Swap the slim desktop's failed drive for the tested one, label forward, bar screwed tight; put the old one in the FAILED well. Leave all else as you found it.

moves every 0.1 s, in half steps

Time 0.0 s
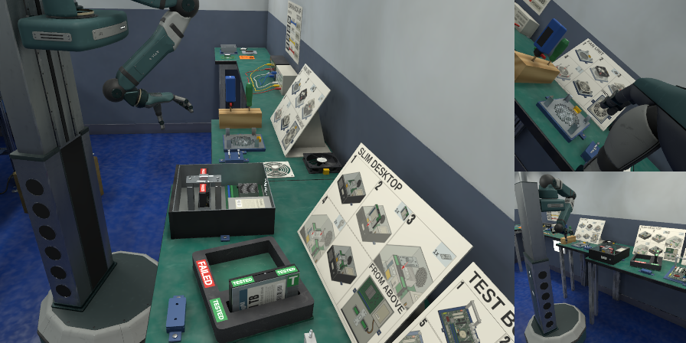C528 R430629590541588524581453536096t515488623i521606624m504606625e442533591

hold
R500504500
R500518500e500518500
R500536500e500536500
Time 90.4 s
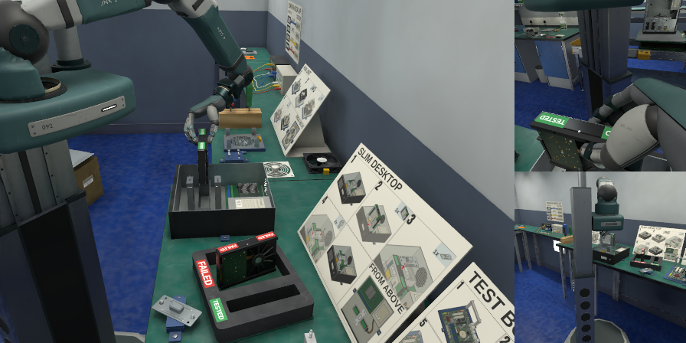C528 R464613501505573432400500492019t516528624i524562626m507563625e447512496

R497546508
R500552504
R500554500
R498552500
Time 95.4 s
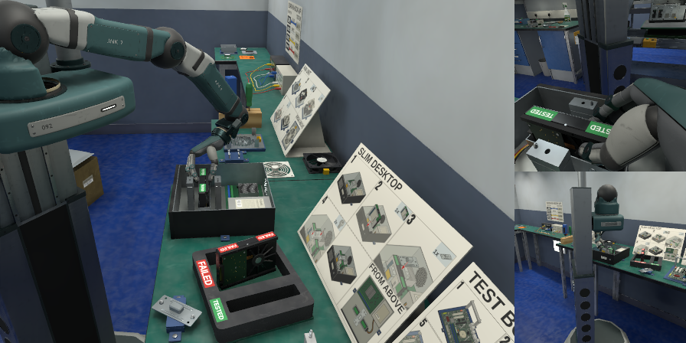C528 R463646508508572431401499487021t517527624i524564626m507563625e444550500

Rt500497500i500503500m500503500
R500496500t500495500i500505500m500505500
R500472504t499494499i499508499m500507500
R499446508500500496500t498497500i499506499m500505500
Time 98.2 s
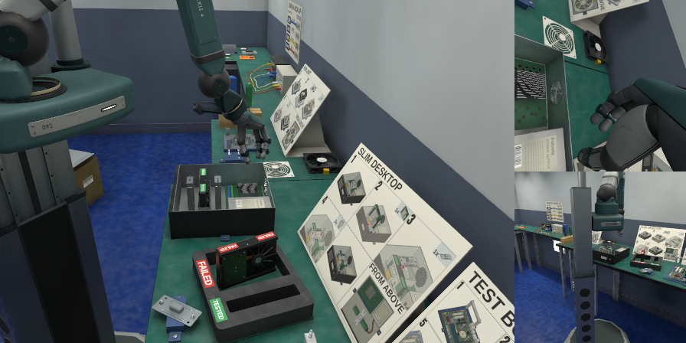C528 R501617487516596478570505571033t515522625i524571625m507571625e450480464

R509500491
hold
hold
R500500500500500500500
hold
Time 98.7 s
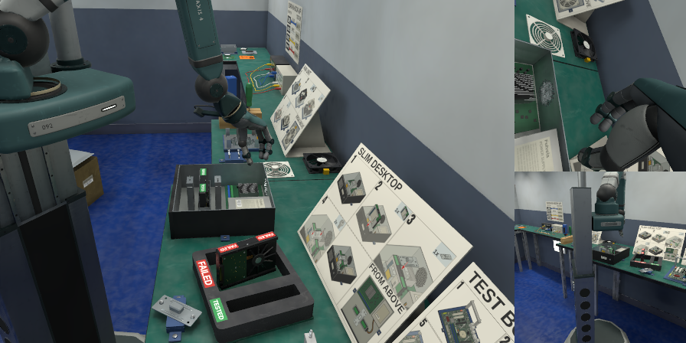C528 R502617486518597481573500568033t515522625i524571625m507571625e451480463

B499500498
B492500491
B479500478
B464501466
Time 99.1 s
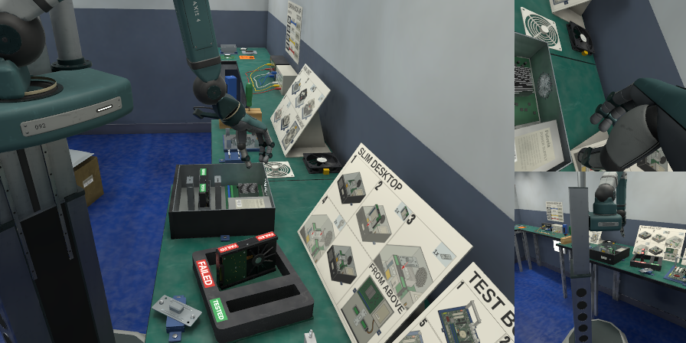C528 R502617482516597481576500564033t515522625i524571625m507571625e449480462

R494498502 B451501459
B442502450
B438502444
R500500498 B439502442
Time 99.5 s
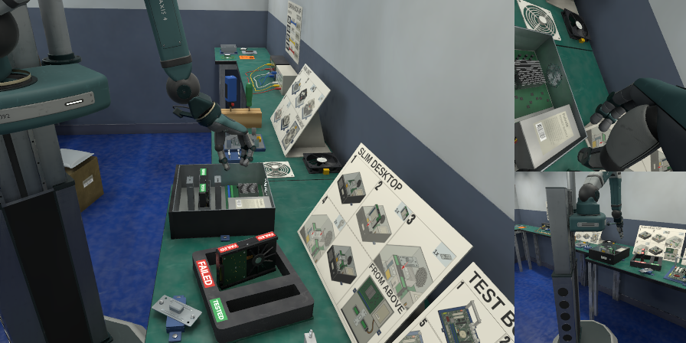C528 R486617476513597478587500550033t515522625i524571625m507571625e434480465

B444501445
B453500453
B466500465
B481499480
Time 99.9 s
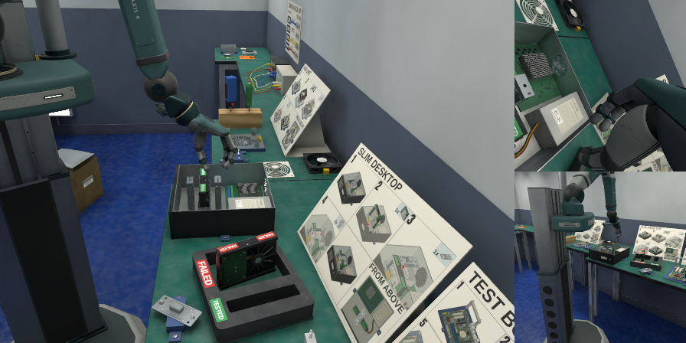C528 R475617474510597476592500539033t515522625i524571625m507571625e421480469

R503500497 B491499490
R504500499 B487499486
R500500500 B475499470
B460500456
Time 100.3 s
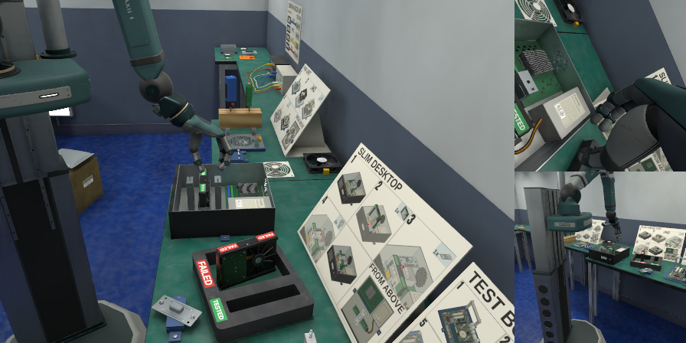C528 R473617473509597476594500535033t515522625i524571625m507571625e417480471

R495498504 B449501444
B440502435
R499500498 B436503430
B434503429
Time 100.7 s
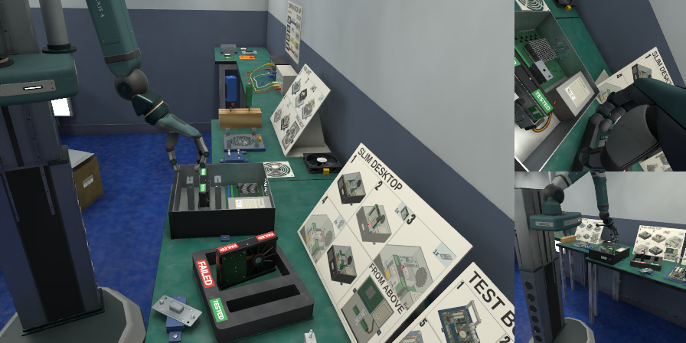C528 R456617471504597475599500516033t515522625i524571625m507571625e403480479

B437503433
R502500499 B443502439
B453502449
B465501461
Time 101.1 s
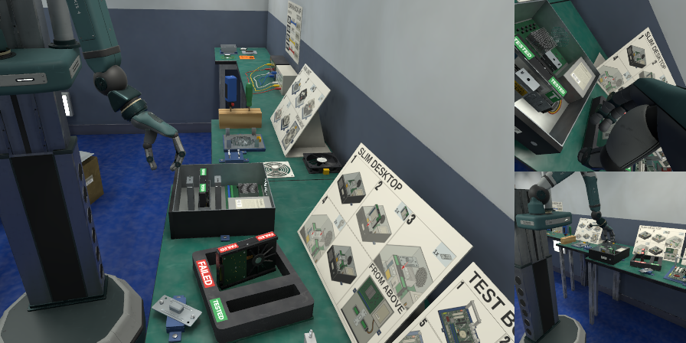C528 R442617472500597474600500500033t515522625i524571625m507571625e390480489

B478500477
R502500499
R503502500
hold
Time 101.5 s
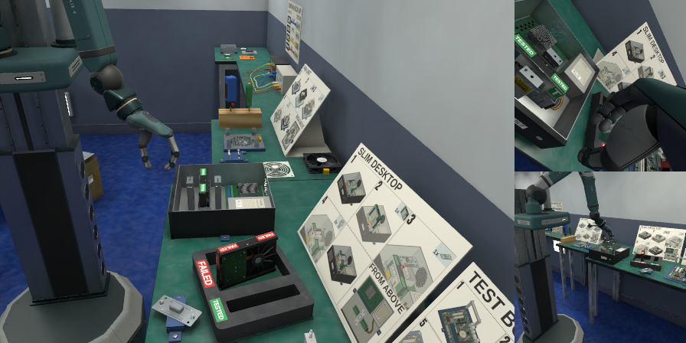C528 R440617472500597474600500498033t515522625i524571625m507571625e387480491

hold
hold
R498498501
hold
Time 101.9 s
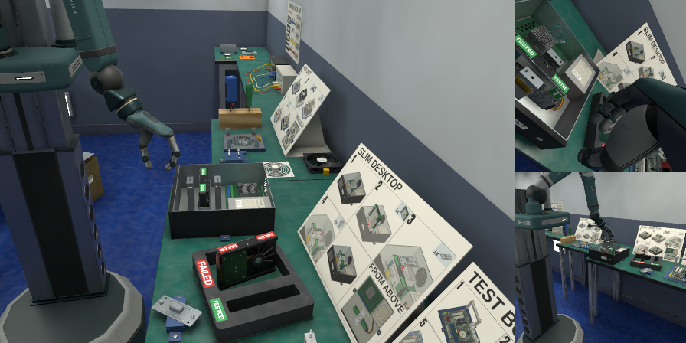C528 R440617473500597474600500498033t515522625i524571625m507571625e388481491

hold
hold
hold
Rt500498500i500504501m500498499
Rt500489501i498514502m499485490
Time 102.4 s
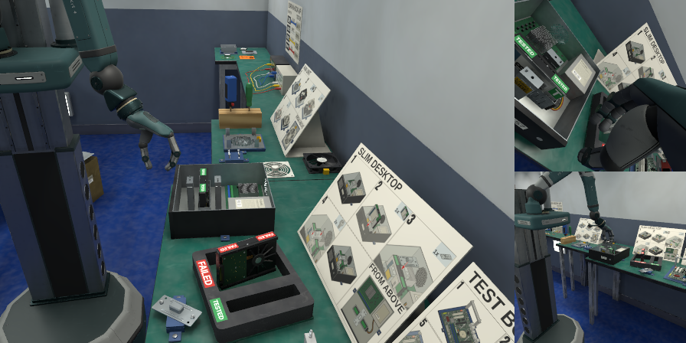C528 R440617473500597474600500498034t515522625i524571625m507571625e388480491

Rt499476501i496526501m499474471
Rt500470499i496529498m499477459
Rt500475497i494521496m501487461
Ri495511497m501499479
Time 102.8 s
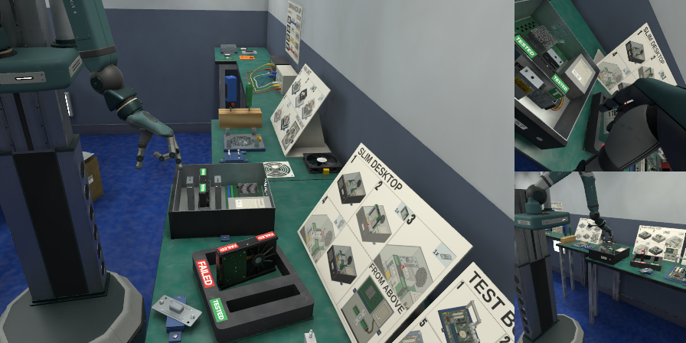C528 R440617473500597474600500498064t515494625i519602625m506544585e388480491

Rm501499490
Rm500500496
hold
R503504488500502500500t500516502i499489502
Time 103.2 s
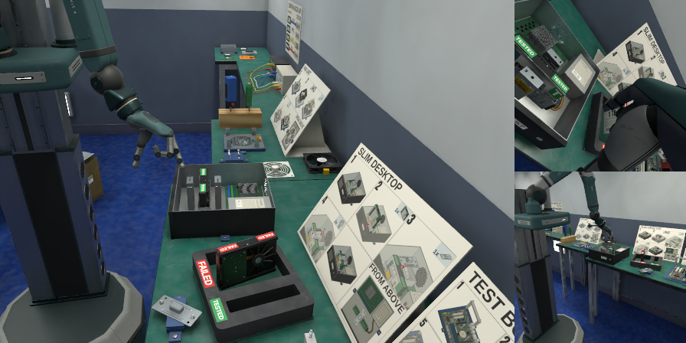C528 R440617473500597474600500498072t515488623i516606624m506544574e388480491

R510514464502508499500t500517502i499488502
R519524437503516500500t500515501i500488501
R528534412504520499500t500510500i500489500
R531538397504522499500t500510500i500489500
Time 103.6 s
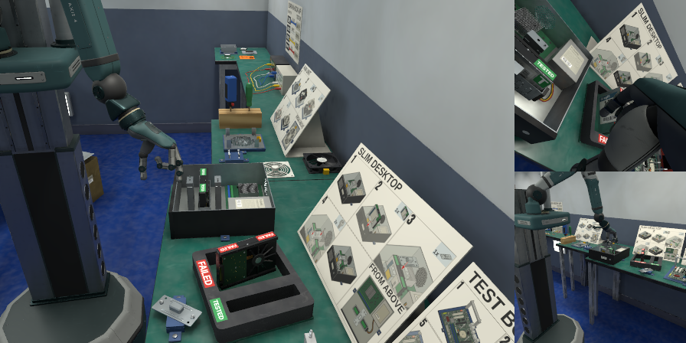C528 R444621462497597476599500489047t515505625i515591626m506544574e389486485

R532540391504522499500t500513500i500489500
R530540390502522499500t500511500i500489500
R530540390503520498500t500509500i500489500
R530540390503520498500t501506499i501492499m500500499
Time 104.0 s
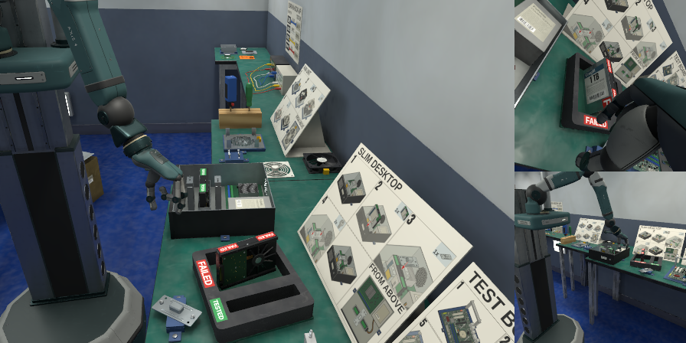C528 R449629443495598479597500475029t515517625i515579626m506544574e391498474

R530540390503518498500t500500499i500496500m500500501
R530542393503518498500t501507498i501490498m500500499
R530542393503518498500t501519496i502479495m500500497
R530542395503516498500t500502500i500497500m501500500
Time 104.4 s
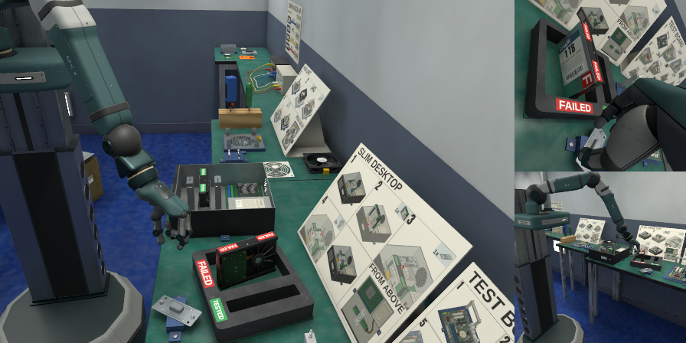C528 R456637421493598483593501462019t516523623i516569625m506544574e391514465

R528542399500514497500t499494502i499508502m500500501
R525538415500512497500t499489502
R517528438500508497500
R510516464
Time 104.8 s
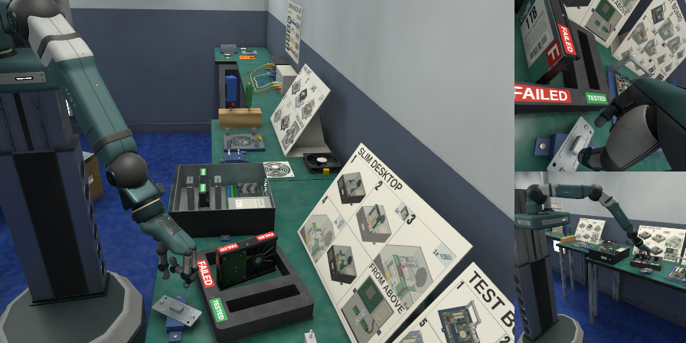C528 R461646401492599486588501453021t515522624i516572626m506544574e390531459

R503506485499502498500
hold
hold
R500500500
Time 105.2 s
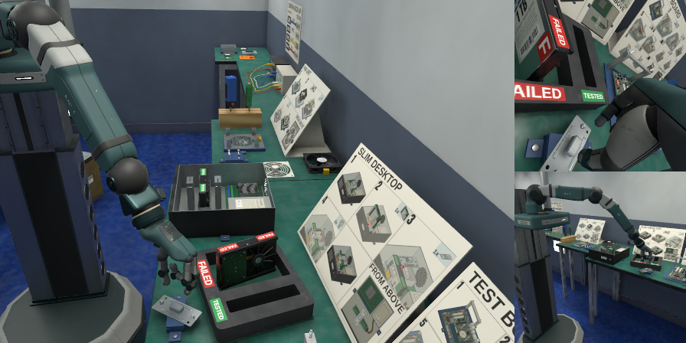C528 R462647399492599486588500452022t515521624i515573626m506544574e390534459

R500510500
R499528498
R498542497
R498544494
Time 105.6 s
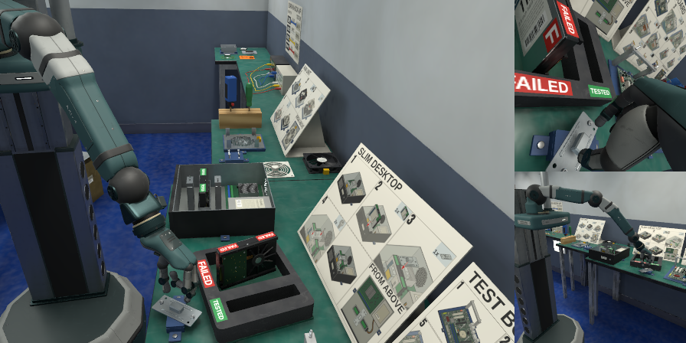C528 R462653399492599486588500452022t515521624i515573626m506544574e390539459

R498538494
R496530495
R496522498
hold
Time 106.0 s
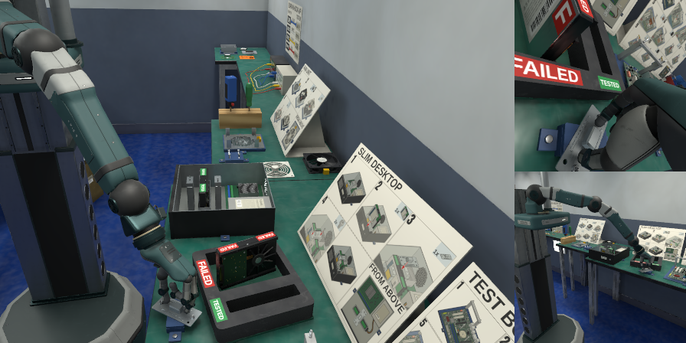C528 R461659398492599486588500452022t515521624i515573626m506544574e389546459

hold
hold
R500500500500500500500t500505500i500494499
hold
Ri500494500
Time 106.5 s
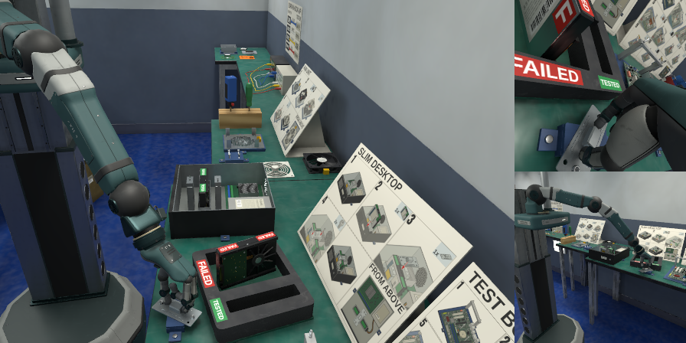C528 R461659398492599485588500452016t515525624i516568625m506544574e389547459

Rt500504500i500496500
Ri500496500
Rt500499500i500499500
Rt500504499i500494499
Rt501510498i501488497m500500497
R500498500t501515496i502484495
R500486500m500500497
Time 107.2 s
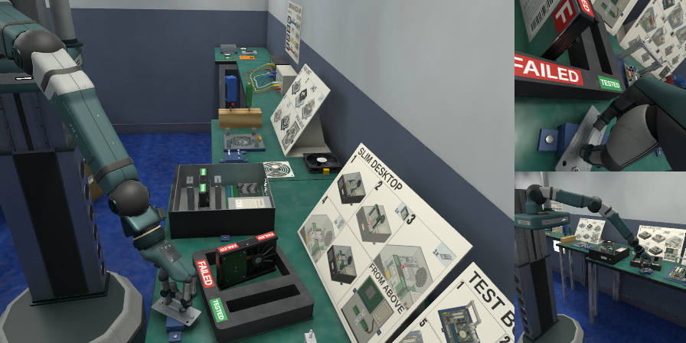C528 R461659398492599485588500452012t515527624i515565625m506544572e389547459

R501468502t501516496i502485496m500500497
R500446516500498500500m500500497
R500432536500496500500m500500497
R502428564500492500500m500500497
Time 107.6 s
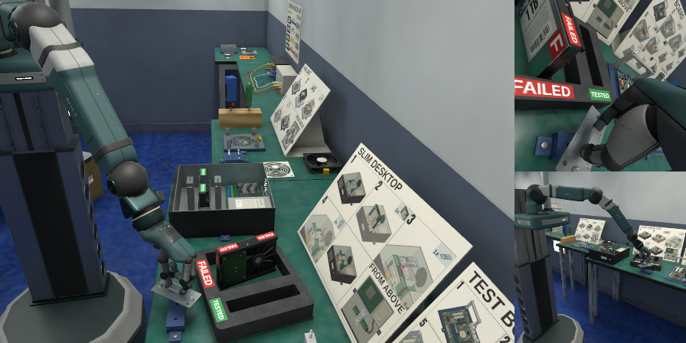C528 R461647403493599485589499454012t515527624i515565626m506544568e390534459

R504432586500488500500
R502440600501486502500m500500497
R502446606501486502500
R501452608501484502500m500500497
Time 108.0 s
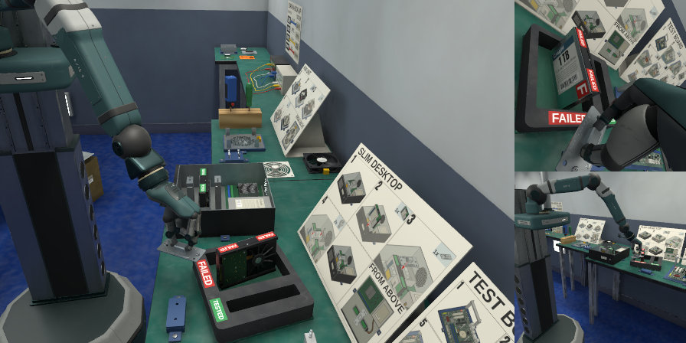C528 R462636423494599484593499463012t515527624i515565626m506544565e393514466

R502456610501484502500
R505464613501482502500
R505472616500482500500m500501499
R504480619500482500500
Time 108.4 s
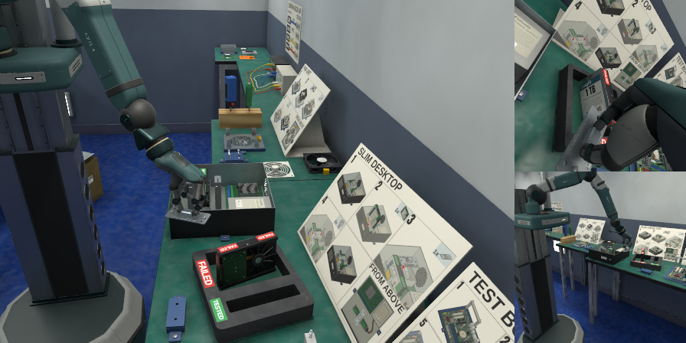C528 R462629442496599483596499473012t515527624i515565626m506544563e395502477

R504486619501480502500
R505494620501480502500
R504500622501480502500
R504504622500478500500
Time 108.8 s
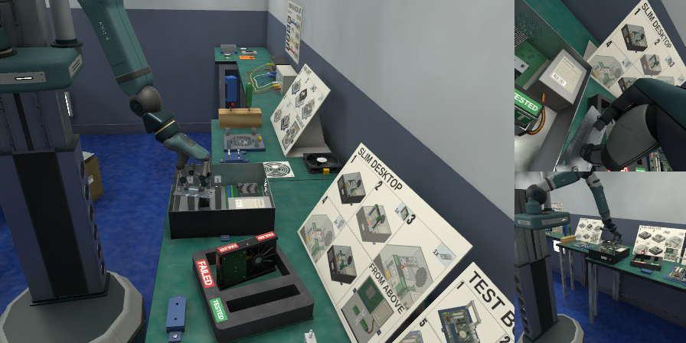C528 R463628469498599483599500489012t515527624i515565626m506545563e397497488

R503504617500478500500
R504510606500480500500
R506518592501484502500
R507522571501488502500
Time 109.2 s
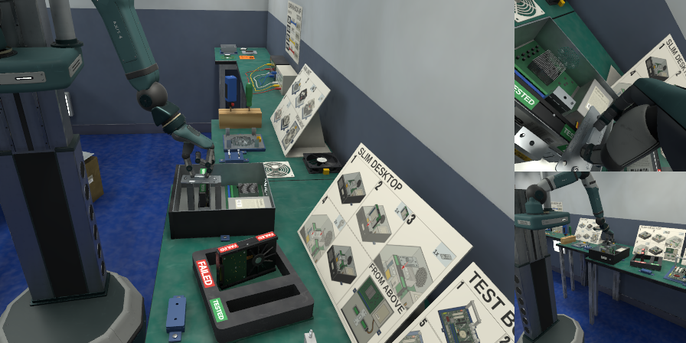C528 R464630489500599483600500502012t515527624i515565626m506545563e400497498

R507520551500490500500
R504512528
R501504512
R500500503
hold
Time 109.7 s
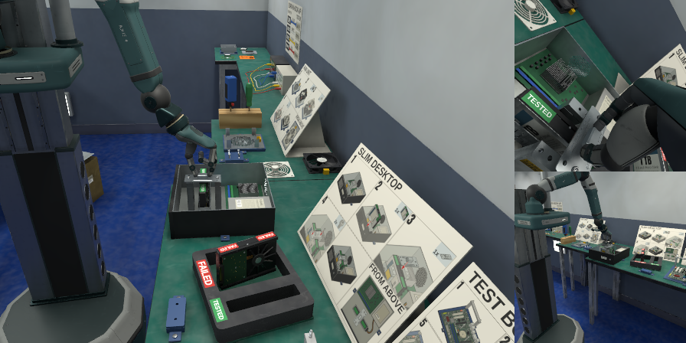C528 R465633493501599483600500506012t515527624i515565626m506545563e402499502

hold
hold
R500500513502498499500
R497502525502496499500
R498504532500494497500
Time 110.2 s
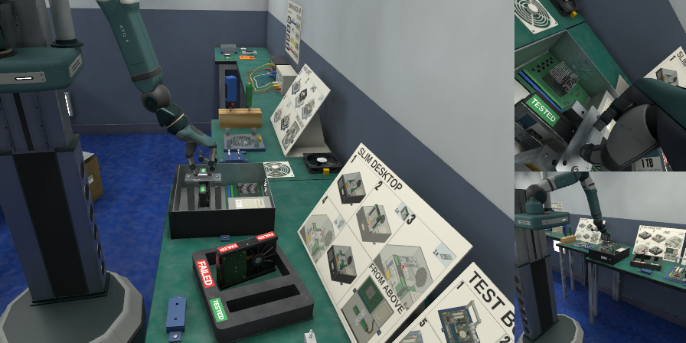C528 R465633496502599484600499507012t515527624i515565626m506545563e402499503

R498506530
R499508518500496500500
R498510507
R500512503
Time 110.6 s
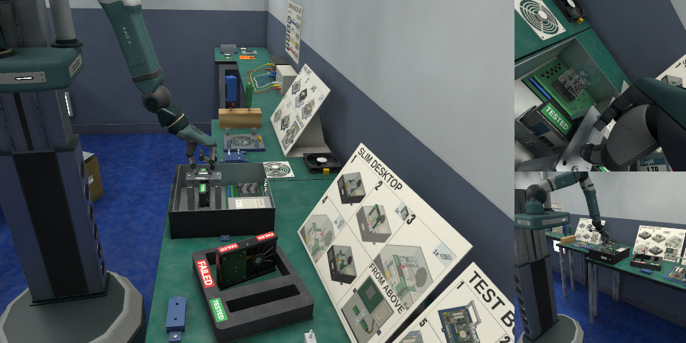C528 R464635500503599484600499510012t515527624i515565626m506545563e403500505

R500510500
hold
hold
hold
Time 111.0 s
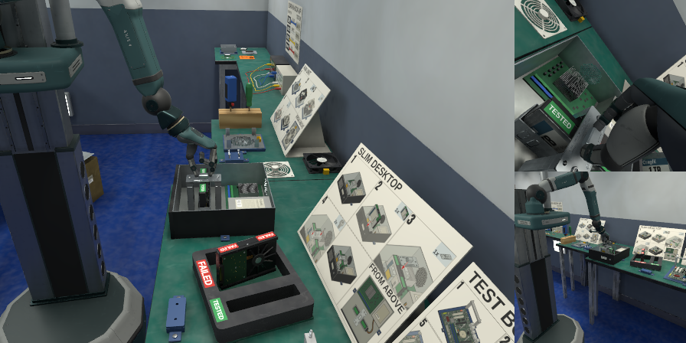C528 R465636500503599484600499510012t515527624i515565626m506545563e403502505

R500504500
R502506499
hold
R500502500
hold
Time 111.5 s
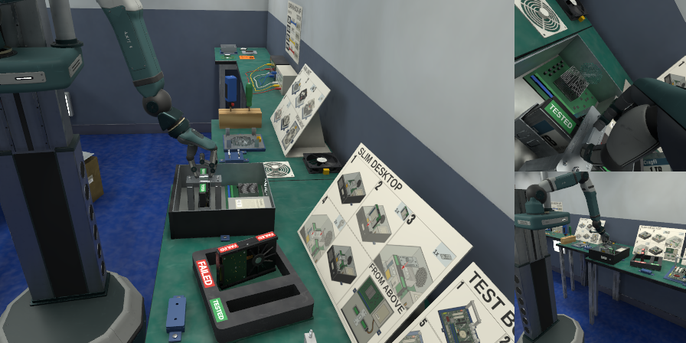C528 R465637500503599484600499510012t515527624i515565626m506545563e404502505

hold
Rt500512497i502488496
R500498500t500504499i501496499
Rt500499500i500501500
R498494501t500497500i500503500
R498474504502500499500t500495500i500505500
R495448507502502496500t500493500i500508500m500499505
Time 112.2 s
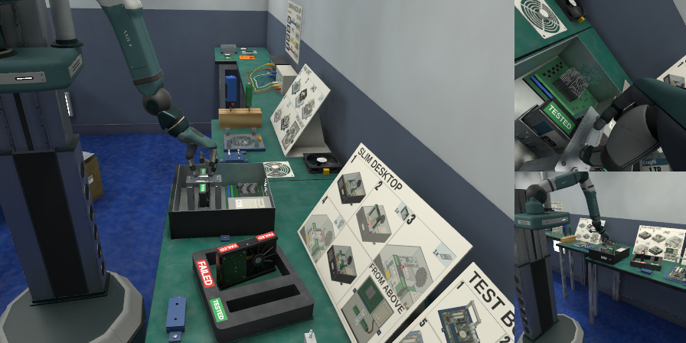C528 R465635500503599484600499510017t515524624i515568626m506545563e403501505

R487434505503506485500t500496500i500506500m500499506
R478434502507512474500i500503500m500500506
R475448497509514470500m500500506
R478462494509514470500i500499500m500500506
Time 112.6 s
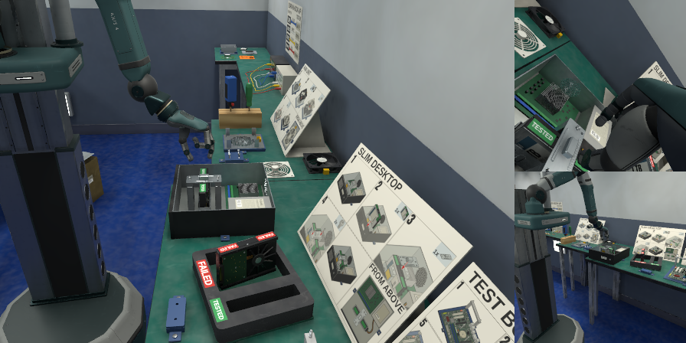C528 R462623501514598487599486504024t515520624i515574626m506544569e398491506

R483476495509510475500
R489484496506508482500
R493492498
hold
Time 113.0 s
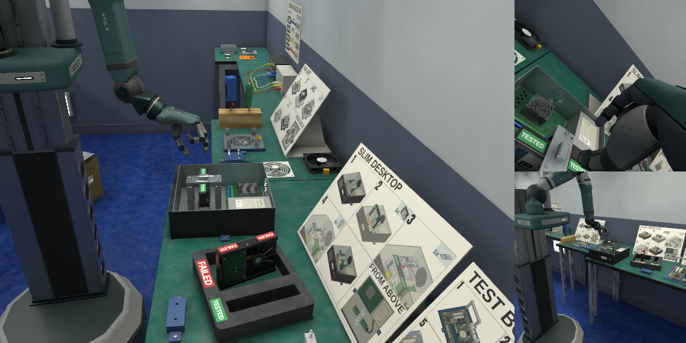C528 R459618500528595490596471496023t515520624i515573626m506544574e398490505

hold
hold
hold
B499500500
B491500504
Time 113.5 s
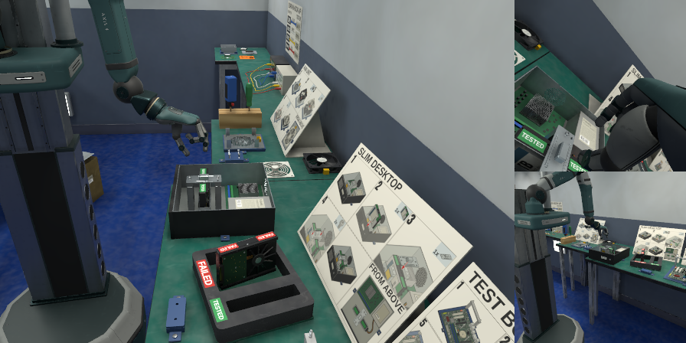C528 R459618501528595491596471496023t515520624i515573626m506544574e398490505

B476500510
B460500513
B449500513
B445500516
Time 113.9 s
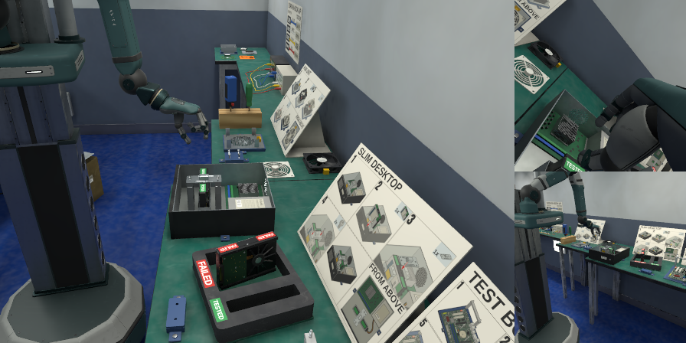C528 R457618526529595492596471502023t515520624i515573626m506544574e396490523

B448500516
B458501512
B473501507
B487501503
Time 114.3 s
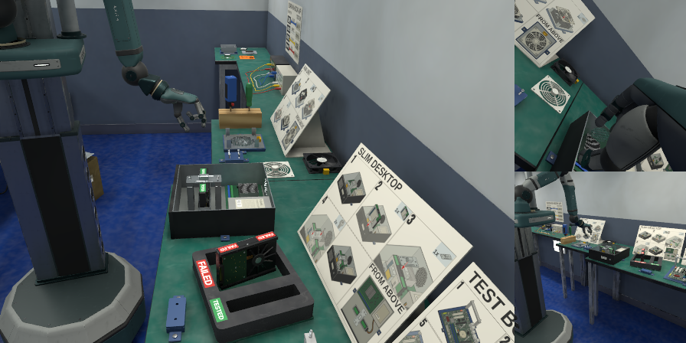C528 R453618545529595493596471505023t515520624i515573626m506544574e391490543

B487501506
B474501513
B458500519
B447500523
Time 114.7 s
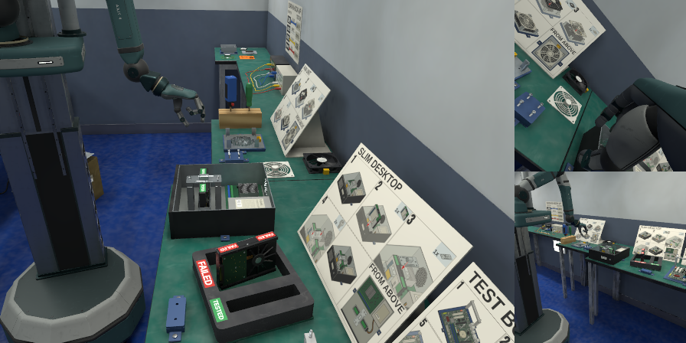C528 R450619562529595494595471509023t515520624i515573626m506544574e389490555

R498498504 B442500525
B443500524
B450500523
B462500518
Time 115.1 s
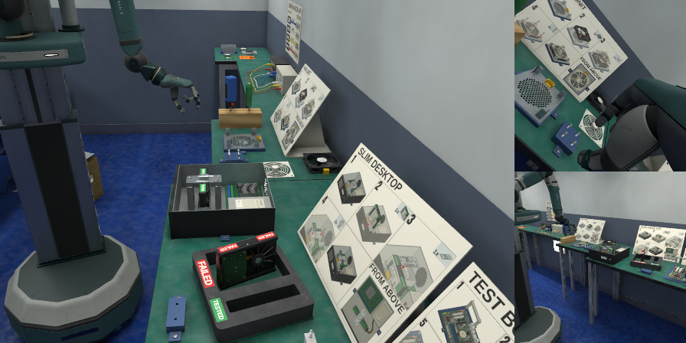C528 R442618591530595496595471515023t515520624i515573626m506544574e382490581

B478501511
hold
hold
R501500497
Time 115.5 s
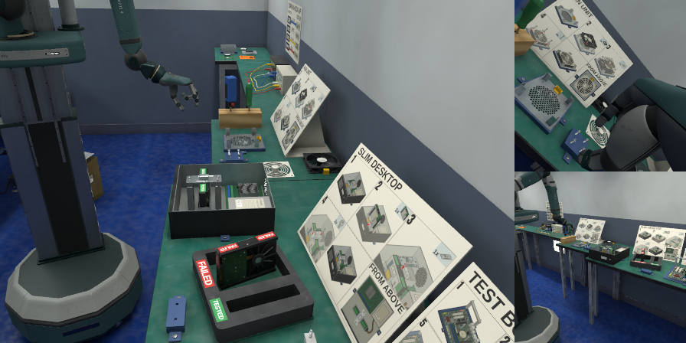C528 R441619595530595497594471516023t515520624i515573626m506544574e380490587

hold
hold
hold
hold
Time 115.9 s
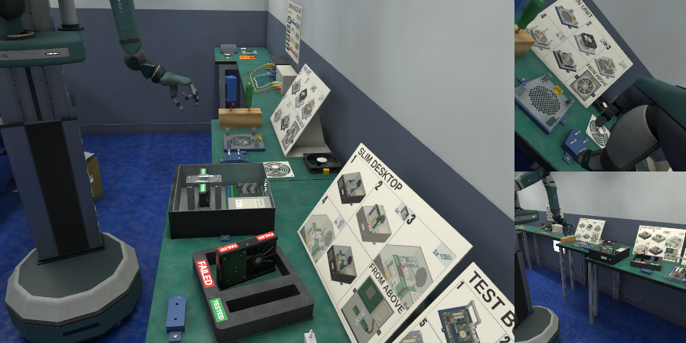C528 R441618595530595496594471516023t515520624i515573626m506544574e380490587

Ri500502500m500500501 B500500500
Rt500493501i501510501m499499511
Rt500481502i500521501m498514535
Rt501472500i504526500m497544548
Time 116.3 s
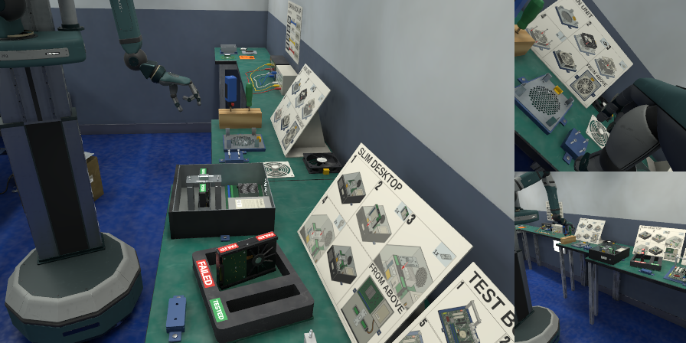C528 R441618595530595496594471516044t514508626i515588627m505547597e380490587

Rt501474497i504520498m498559539
Ri505513498m500544519
Rt500493498m501524501
Rm500511499
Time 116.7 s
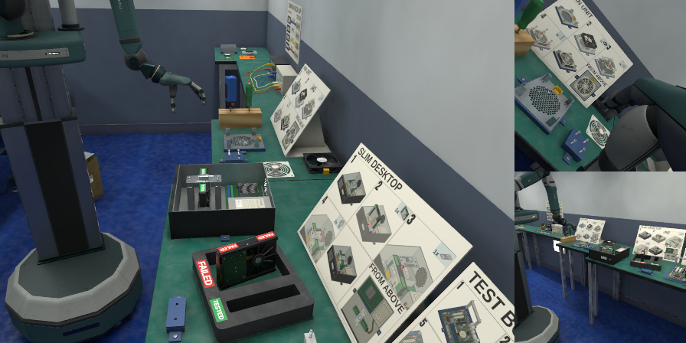C528 R441618595530595496594471516096t515488623i521604625m504600626e380490587

hold
R500498504t500510501i500495500m500493500
R504490522501496502500t500512502i500488501m500488500
R511478546500492504500t500515501m500488500
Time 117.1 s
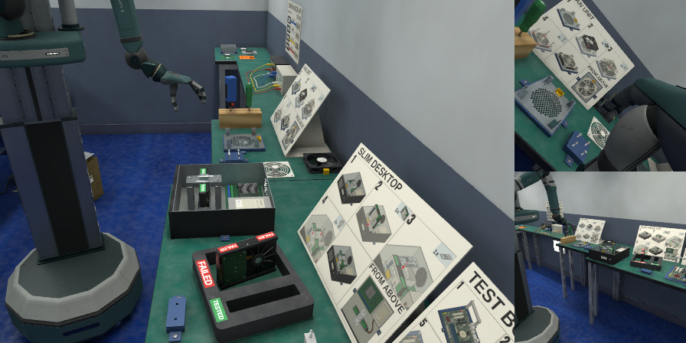C528 R442617598529596497594472517083t515497625i521595627m504595625e379490588

R519466571501488506500t500512500m500488500
R522460590502484508500t500511500i501494499m500489500
R523456600502484508500t500504500i500491499m500495500
R522456603500484509500i500497500
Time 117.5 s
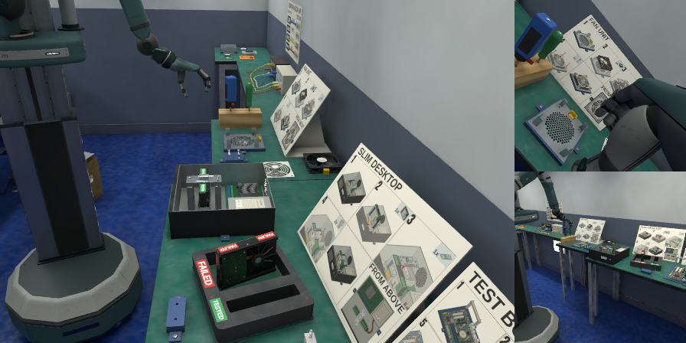C528 R446609616524597501593477527062t515508625i521585625m504585625e375484595

R520454604500484509500t500511499i500497500m500497499
R517456603501484511500t500503500i500498500m500497500
R520460604500486509500t500511499i500490499m500495499
R524466604500486509500t500497500i500498500m500499501
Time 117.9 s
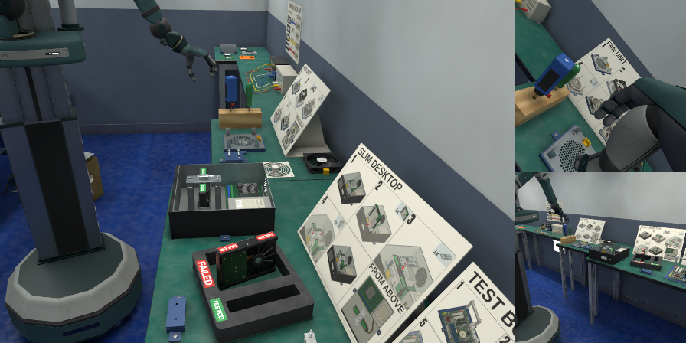C528 R450602634518598502592483536054t515514624i521582625m504582625e370481603

R537476602500488509500
R548488601500490509500
R558500596500492509500m500501500
R564508589500494509500
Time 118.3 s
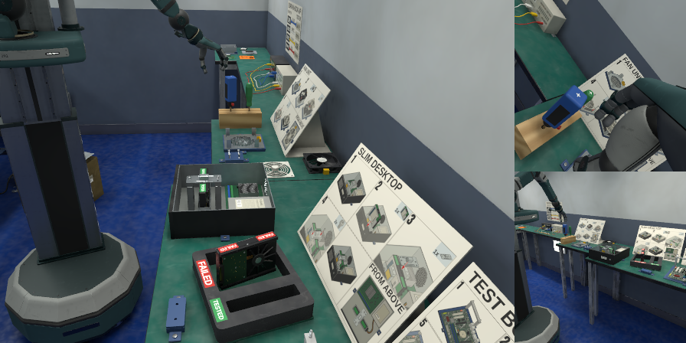C528 R459599654510599503590489543056t515511624i521583626m504583626e372488611

R566512579499496507500
R561514570501498506500
R546512553500498504500
R530508534
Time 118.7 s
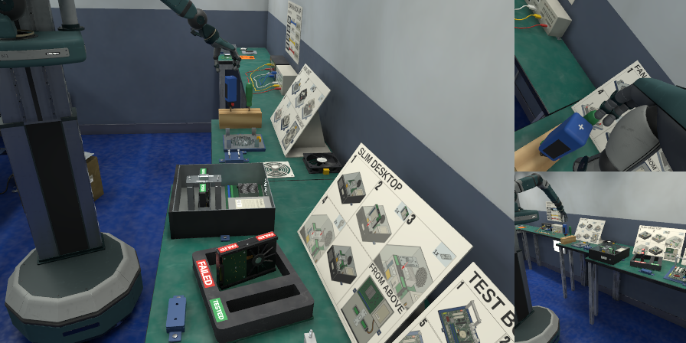C528 R471602668504600502589495545057t515511624i521583626m504583626e378503617

R514504515
R504502504
hold
hold
